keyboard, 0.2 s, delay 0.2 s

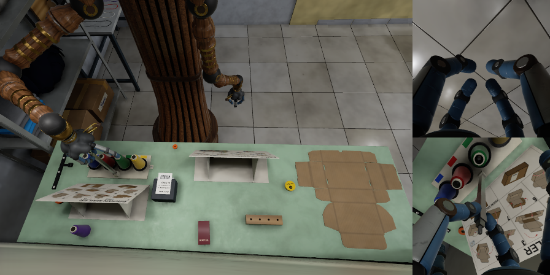R -578 919 402, 0 100 0, -5 0 -100, 7, tips 0 -13 178, 116 0 177, 0 13 178, -121 0 175. L 173 1550 1143, 0 100 0, -100 0 6, 30, tips 0 24 178, 25 0 179, 0 -25 179, -25 0 179. Base. Camera 1975, -4 89 46, 100 5 0

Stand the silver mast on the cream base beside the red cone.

R> a1 f2 s1 x7
